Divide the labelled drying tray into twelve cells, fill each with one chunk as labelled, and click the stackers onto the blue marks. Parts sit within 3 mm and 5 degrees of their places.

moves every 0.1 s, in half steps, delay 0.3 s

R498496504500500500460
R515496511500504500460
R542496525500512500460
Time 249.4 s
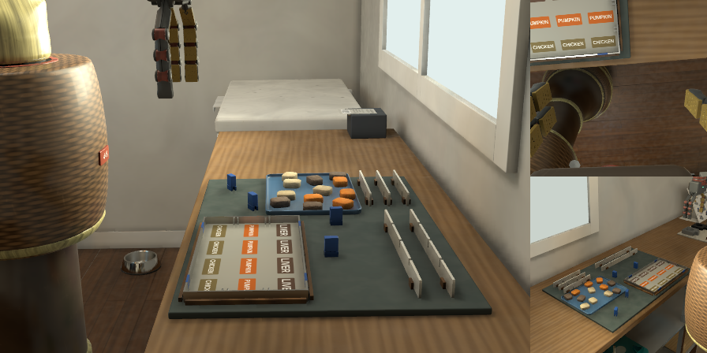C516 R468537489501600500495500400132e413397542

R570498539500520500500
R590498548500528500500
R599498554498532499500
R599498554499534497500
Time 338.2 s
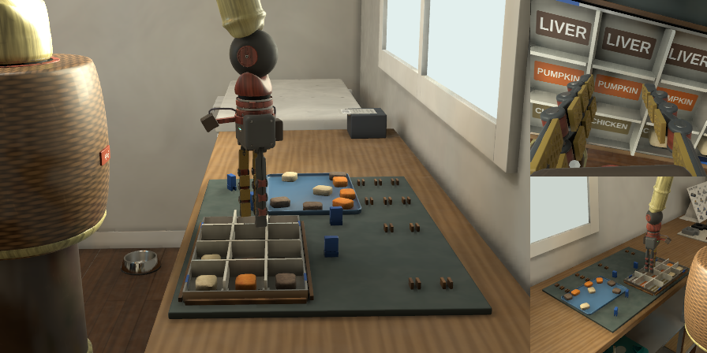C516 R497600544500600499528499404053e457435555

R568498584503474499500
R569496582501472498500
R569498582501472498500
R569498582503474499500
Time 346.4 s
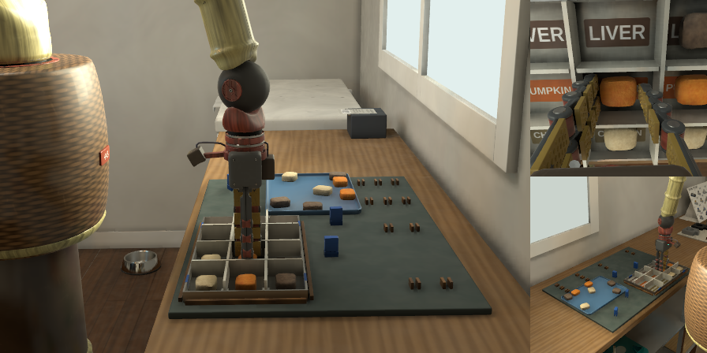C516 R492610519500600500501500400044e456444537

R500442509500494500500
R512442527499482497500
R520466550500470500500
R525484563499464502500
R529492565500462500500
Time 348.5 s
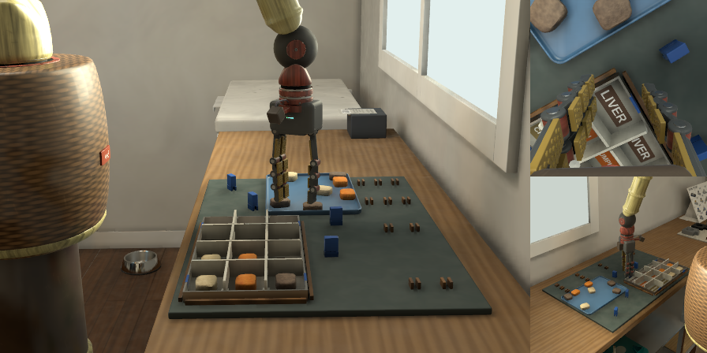C516 R515600572501600499590499457052e465439575

R522506549503470499500
R516512538500478500500
R508510521500488500500
hold
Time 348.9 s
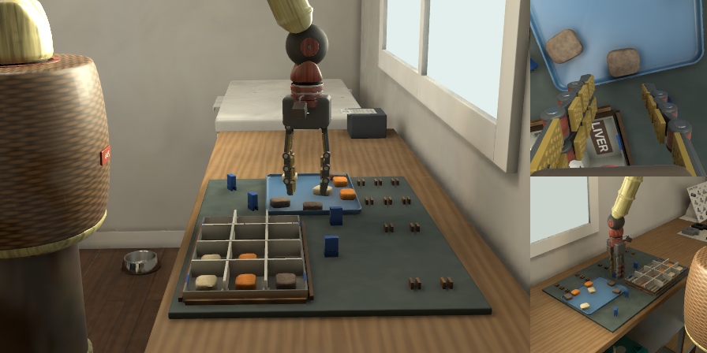C516 R521600586501600499599499484052e467442583

hold
hold
hold
hold
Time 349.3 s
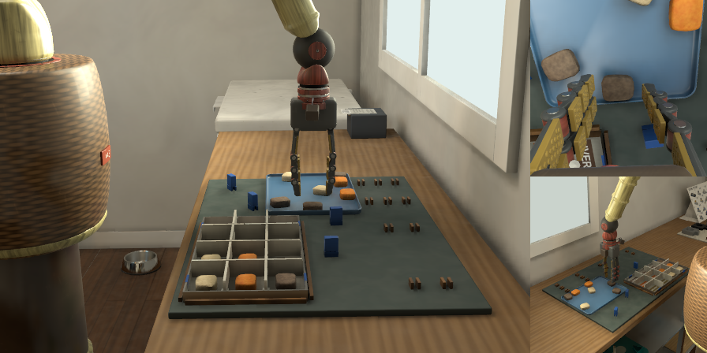C516 R524603592500600499600500495052e469445587

R497496497
hold
hold
hold
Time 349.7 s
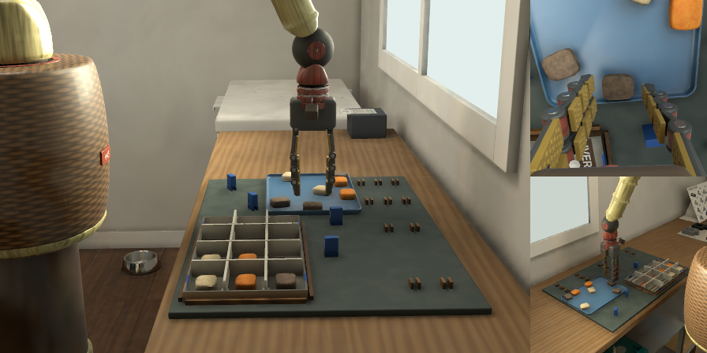C516 R524603591501600500600499494052e469445586

R497516497501504498500
R497532497501506498500
R497536497
R499524497500502500485
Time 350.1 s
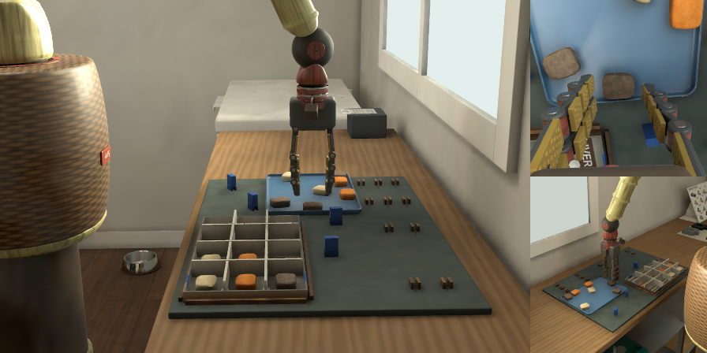C516 R524603591501600500600499494052e469444586

R496512498
R496502498
R496498498
hold
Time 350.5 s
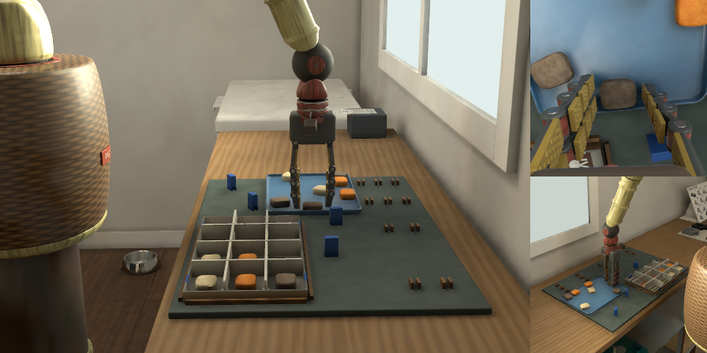C516 R524610591501600500600499491052e471450586

hold
hold
hold
hold
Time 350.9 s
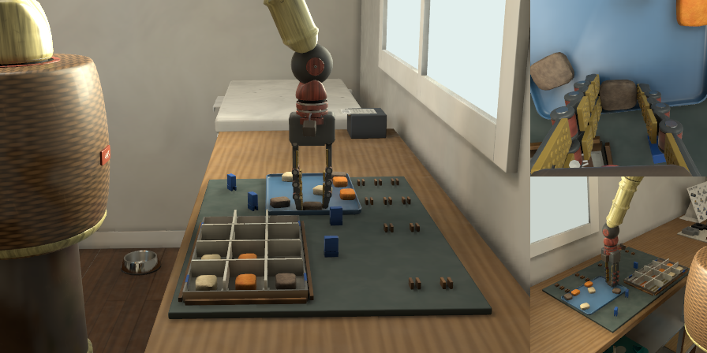C516 R524610591501600500600499491040e471451586

R497472497500504500500
R497448492500512500500
R495438476501522498500
R490450458502532501500
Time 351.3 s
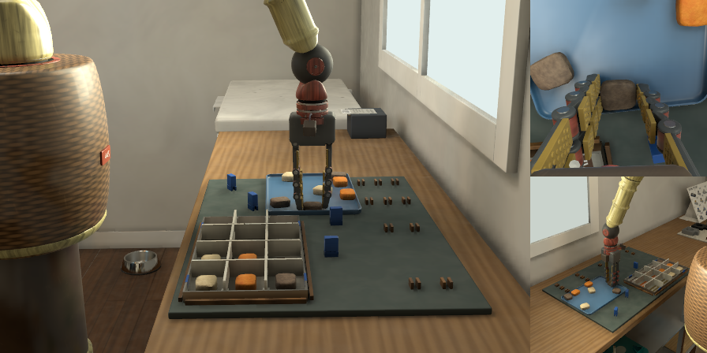C516 R523610591501600500600499491039e471451586

R487470444502536501500
R486486437500538500500
R485496435499538502500
R487496435500538500500
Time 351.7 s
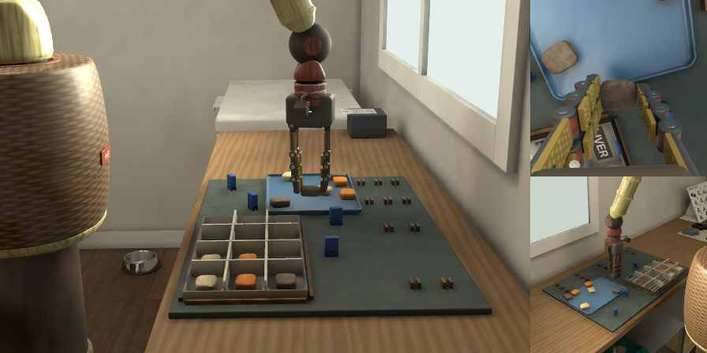C516 R522599585501600500596499473039e467442583

R485496435500536500500
R482496436498536499500
R483496434498538499500
R483496434500538500500
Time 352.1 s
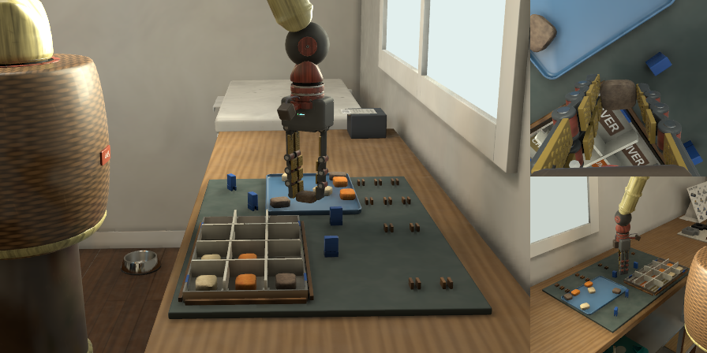C516 R520599571501600501585499447039e466440574

R485496435500536500500
R485498435499536502500
R483498434499538502500
R485496435498538499500
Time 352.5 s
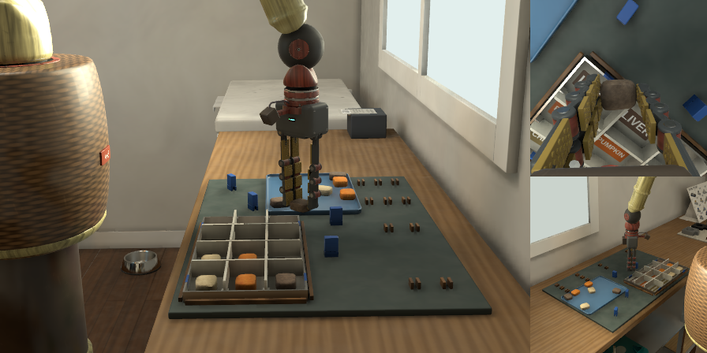C516 R516599557501600500567499426039e464439566

R484496436498536499500
R484496436500536500500
R484496436500538500500
R484498436498538499500
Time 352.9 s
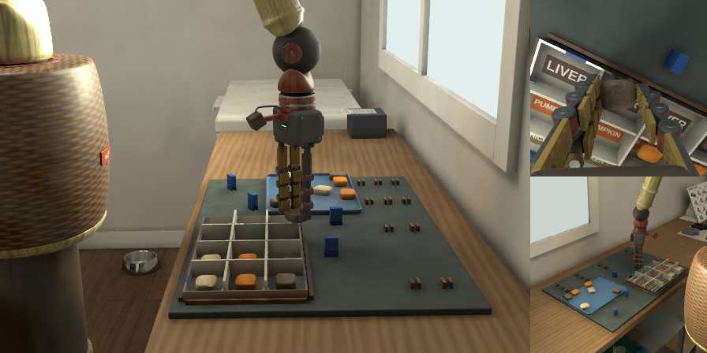C516 R513599543501600500544499410039e463439557

R484498436497536501500
R483500438499534502500
R486506446500530500500
R488512458498522499500
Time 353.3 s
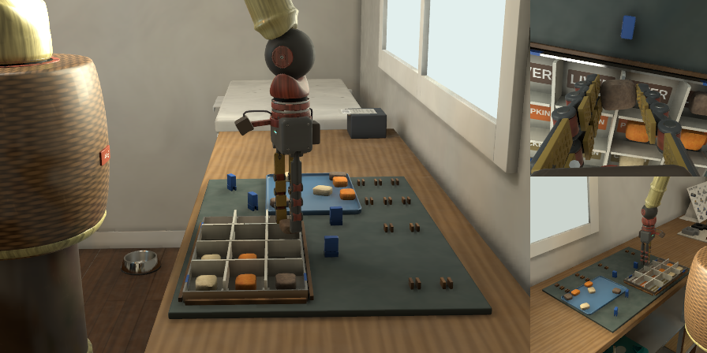C516 R510599529501600500518500402039e461439548

R492506477498512499500
hold
R498496504
hold
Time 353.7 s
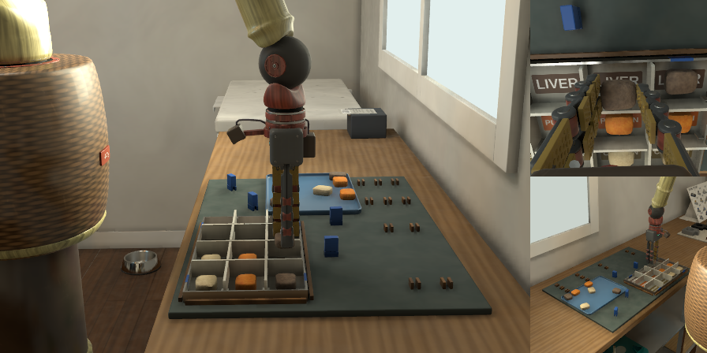C516 R508601518501600500499500400039e459442541

hold
hold
hold
R498496504
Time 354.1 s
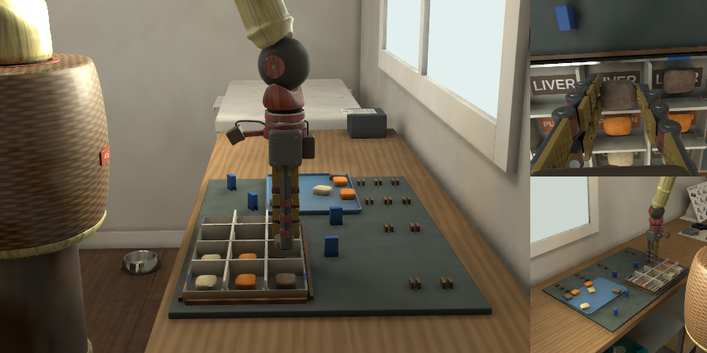C516 R508601518501600500498500400039e459442540

hold
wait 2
R498520506
R499540508500502500500
R496544509
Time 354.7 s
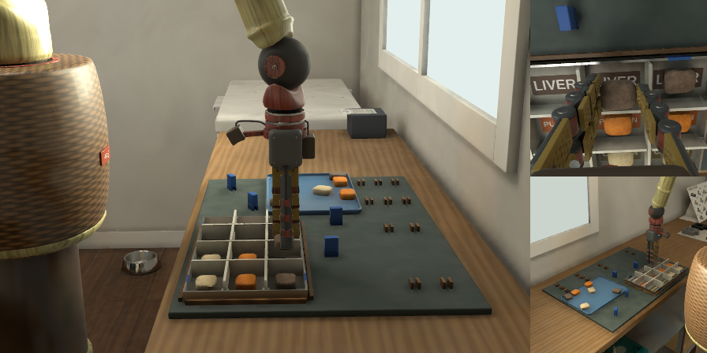C516 R508601518501600500498500400039e459442540

R500528504498502499505
R499514502
R497502501
hold
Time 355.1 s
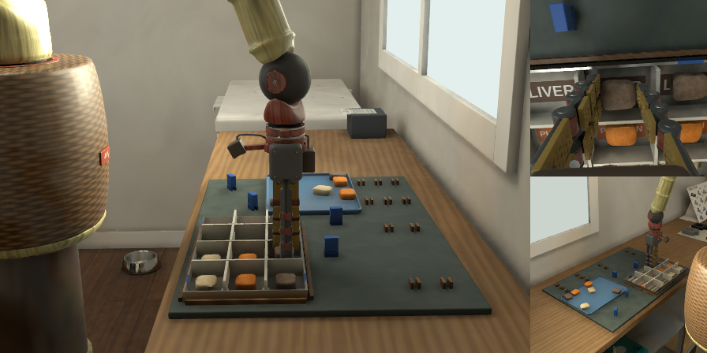C516 R508608519500600500497500400039e462448540

hold
hold
R499498502
hold
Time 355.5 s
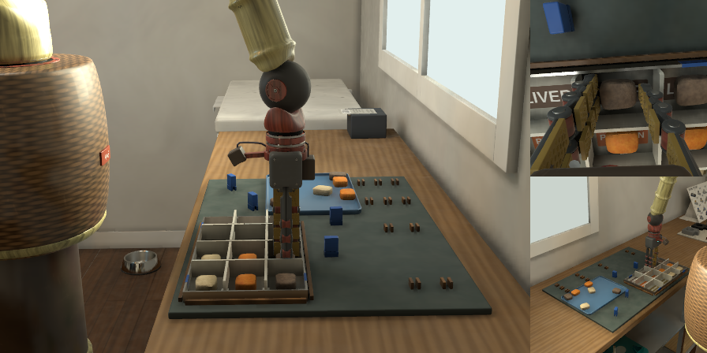C516 R508610519501600499497499400044e462449540

hold
hold
R497468503500500500508
R500442509
R516438539500498500500
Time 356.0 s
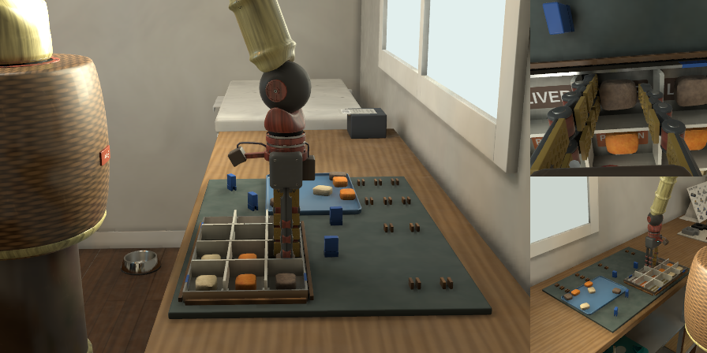C516 R508610519501600499497499400044e462449540

R526458577
R538478599500498500500
R540492604
R539498602
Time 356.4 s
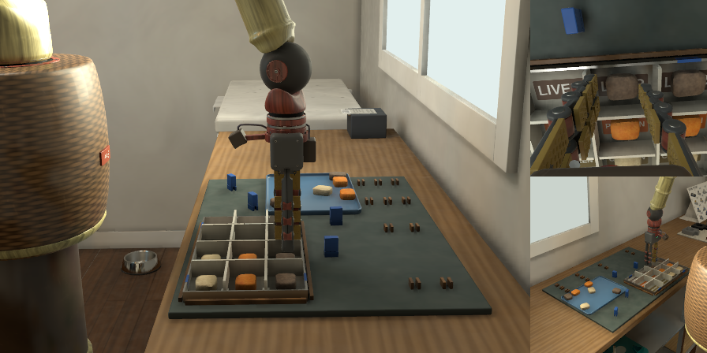C516 R510601525501600499497499400051e461441547

R537498601503498499500
R537496601
R537496601503498499500
R537496601500498500500
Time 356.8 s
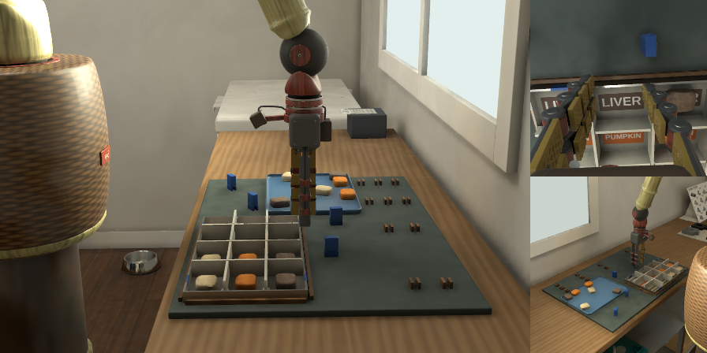C516 R518600544500600499498499400052e465441557

R539496602500498500500
R539498602503498499500
R537498601503498499500
R538496599
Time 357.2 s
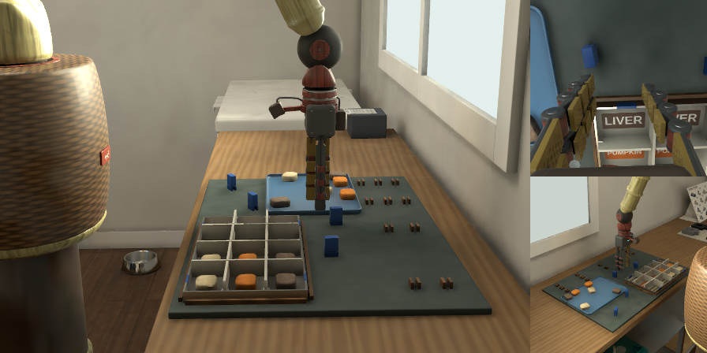C516 R526599566500600499500499400052e468443571

R538496599501498498500
R536498598
R537500595503498499500
R526508575503498499500
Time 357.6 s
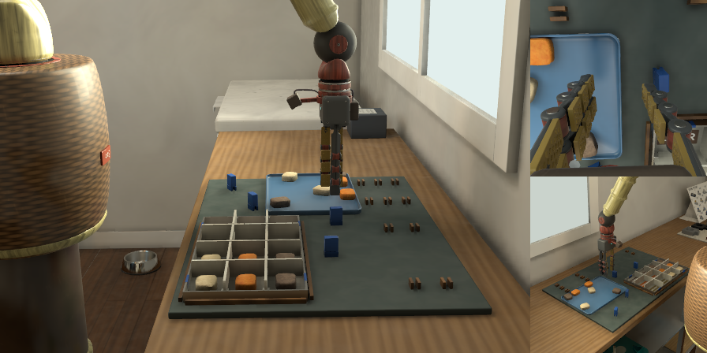C516 R535599588500600499501499400052e471447584

R518512549
R508508523
hold
hold
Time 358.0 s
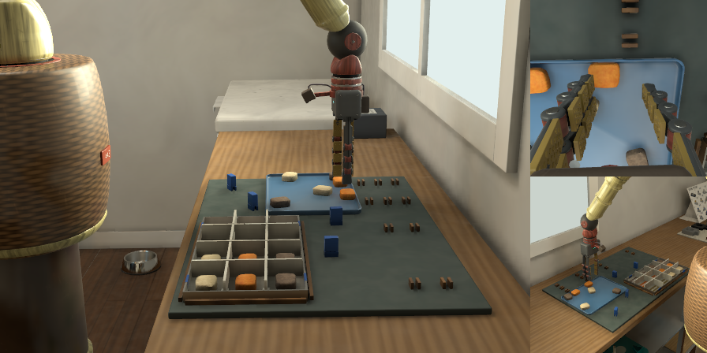C516 R543600608500600499502499400052e474453596

hold
hold
R498498499
hold
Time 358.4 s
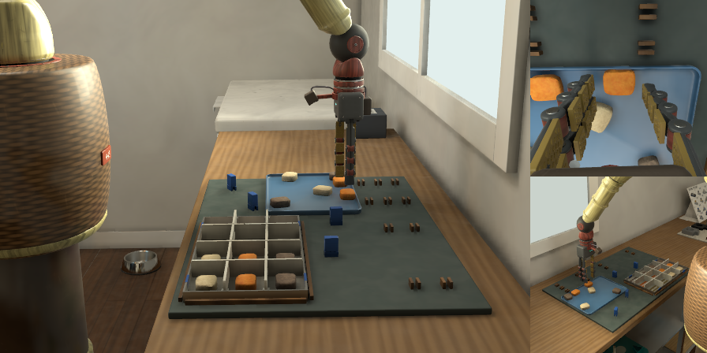C516 R544602611501600500502500400052e474455597

R497498497
hold
hold
hold
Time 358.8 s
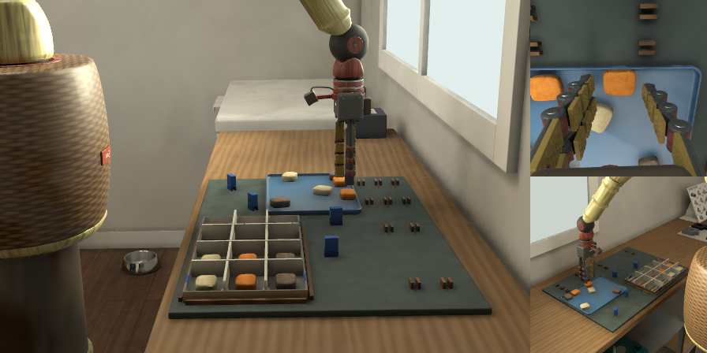C516 R544602611501600500502500400052e474455597

R499514497500504500500
R499530497500506500500
R497534497
R501522498501502498485
